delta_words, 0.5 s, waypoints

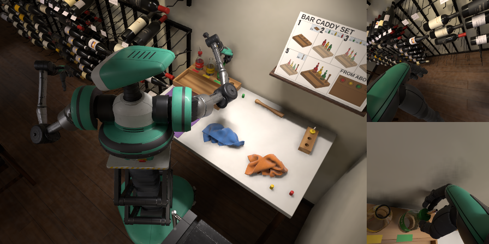R 238 994 1317, 0 100 1, 88 -1 47, 28, tips 14 25 124, 24 67 125, 6 68 125, -10 43 56, -22 42 51. L -659 966 1109, 0 100 0, -3 0 -100, 96, tips 15 12 123, 21 -106 124, 4 -106 125, -13 -107 122, -28 -104 102. Base. Camera 1169, -1 77 64, 100 1 0

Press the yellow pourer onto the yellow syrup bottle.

R left 2 up 40 near 3 open 9t501495500i499505500m500504500r500498508l500498507 L right 0 B500500500
